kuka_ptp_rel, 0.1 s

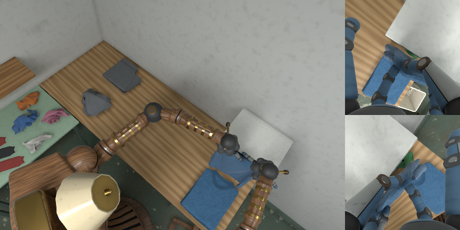R joints 31 101 -82 65 -88 79 24, 940 -189 1208, 36 15 -92, -91 -17 -38, 2, tips 0 -3 178, 123 0 175, -3 19 176, -124 0 174. L joints 15 109 -91 74 -95 90 70, 855 21 1210, 36 15 -92, 91 17 39, 2, tips 0 5 176, 116 0 177, 4 -16 176, -116 0 177. Torso joints 314. Base. Camera 244 -260 2520, 28 41 -87, 88 -47 6

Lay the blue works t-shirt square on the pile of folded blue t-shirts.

R: PTP_REL {A1 1.10, A2 -0.97, A3 -0.25, A4 2.13, A5 -0.99, A6 -1.82, A7 1.08}
R: GRIP(0.0)
L: PTP_REL {A1 0.52, A2 -0.43, A3 -0.67, A4 1.78, A5 -1.35, A6 -1.08, A7 1.54}
L: GRIP(0.0)
